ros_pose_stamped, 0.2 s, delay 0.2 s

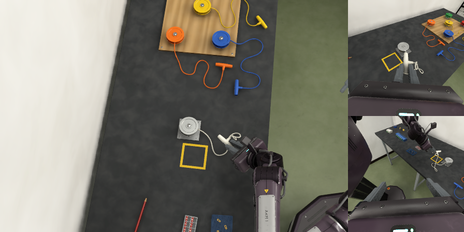R 321 -56 317, -12 77 -63, 99 17 2, 110. L 492 303 162, 76 7 -64, 10 -100 0, 13. Camera 53 776 1854, 35 -21 -91, -61 -79 -5
right_pose: {position: {x: 0.3207, y: -0.0559, z: 0.3167}, orientation: {x: -0.579, y: -0.692, z: -0.286, w: 0.323}}
right_gripper: {position: 0.1100}
left_pose: {position: {x: 0.4922, y: 0.3028, z: 0.1622}, orientation: {x: -0.904, y: -0.044, z: -0.424, w: 0.020}}
left_gripper: {position: 0.0125}

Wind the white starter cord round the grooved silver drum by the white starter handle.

right_pose: {position: {x: 0.3204, y: -0.0561, z: 0.3168}, orientation: {x: -0.579, y: -0.692, z: -0.287, w: 0.323}}
left_pose: {position: {x: 0.4949, y: 0.3651, z: 0.2375}, orientation: {x: -0.905, y: 0.026, z: -0.424, w: -0.012}}
left_gripper: {position: 0.0000}
